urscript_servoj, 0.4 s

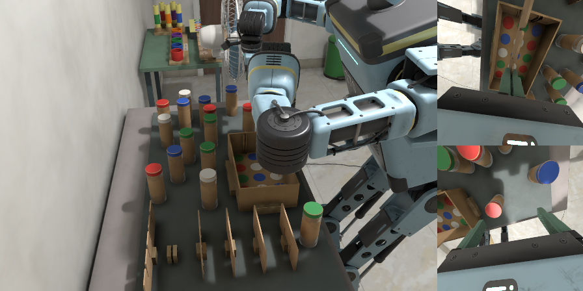R joints 107 59 -84 130 90 -93 71, 377 -244 186, 1 0 -100, 0 -100 0, 110. L joints 107 23 -83 124 -90 97 15, 343 51 193, 0 1 -100, 100 8 1, 2. Torso joints 449. Base. Camera 475 909 752, 1 -81 -58, -100 1 -3
servoj([1.8739, 1.0358, -1.4598, 2.2710, 1.5645, -1.6295, 1.2332]) # right
rq_move(0) # right
servoj([1.8719, 0.4038, -1.4475, 2.1569, -1.5793, 1.6938, 0.2618]) # left
rq_move(250) # left
set_torso([0.449])
set_base([0.000, 0.000, 0.0000])

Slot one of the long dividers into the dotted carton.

servoj([1.8738, 1.0369, -1.4595, 2.2715, 1.5646, -1.6288, 1.2325]) # right
servoj([1.8414, 0.3914, -1.4759, 2.1613, -1.6240, 1.6739, 0.2756]) # left
rq_move(255) # left
